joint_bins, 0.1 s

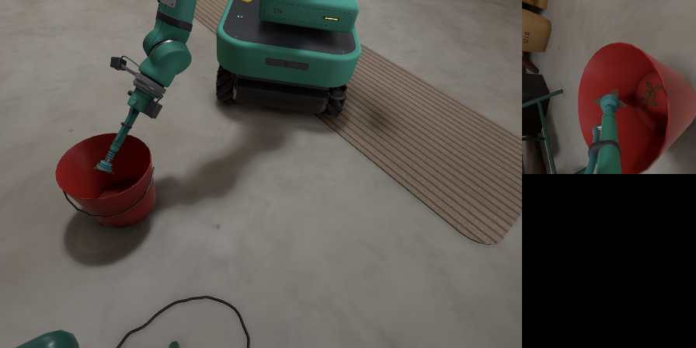R joints 31 45 41 66 6 -27 -106, 740 -407 157, 67 -39 -63, -70 -5 -71, 0. Torso joints 5. Camera 1112 -60 685, -62 3 -78, -9 99 10

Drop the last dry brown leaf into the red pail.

128 129 128 127 128 128 128 0 128
